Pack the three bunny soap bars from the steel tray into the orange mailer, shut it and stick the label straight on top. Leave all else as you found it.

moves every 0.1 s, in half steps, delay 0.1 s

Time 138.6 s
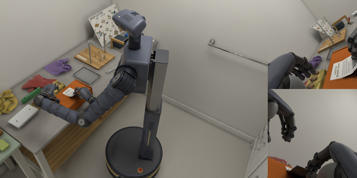C544 R404797538428549549467414539000t514541624i523551625m506554625r490543556l478541551e483783577 L372786528504586550491550414044t515483625i521424625m504424625r487423622l473421609e436763453

hold
hold
R498496500t501504499i500497499m500498499 L513506524
R498494500t501500500i500499500m500499500e487496505 L527514549
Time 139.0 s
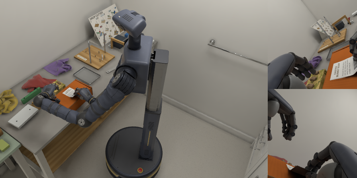C544 R404798538428549549467414539000t514541624i523551625m506554625r490543556l478541551e482783577 L372786528504586550491550414044t515483625i521424625m504424625r487423622l473421609e436763453

R498492502t500498500i500502500m500502500e479494509 L537518566
R497494503t500497500i500503500m500503500e483494508 L538516574500500498500
R497494503t500496500i500505500m500505500e491496504 L539520576
R496494501t500491500i500510500m500508500r500499502l500499501e495498503 L538520572
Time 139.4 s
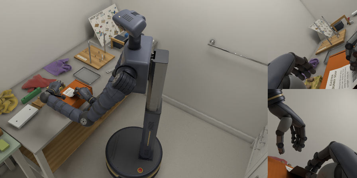C544 R403796538428549548467414539000t514539624i523552625m506556625r490543556l478541551e479782578 L379790541505587550491550414044t515483625i521424625m504424625r487423622l473421609e439767458

R498496500t501490500i500509500r500497503l501498505 L533526560
Rt501490500i500507500r500498506l500499504 L526534544
Rt502493500r500499504l500499503 L513536524
Rl500499504 L504534507
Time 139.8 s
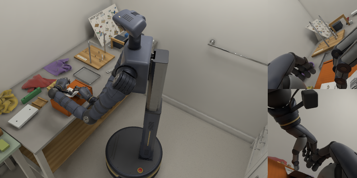C544 R403796539428550549467414539019t514529624i523562625m506563625r490541559l478540554e478782578 L387796554505587550491550414043t515482624i521424625m504424625r487423622l473421609e442771465

Rt503498500r500500502l501499504 L502532502
Rt503500500r500500502l501500504 Lt500508501
Rt503501500r500500502 Lt500513502
Rt502502500r500500502 Lt499516503
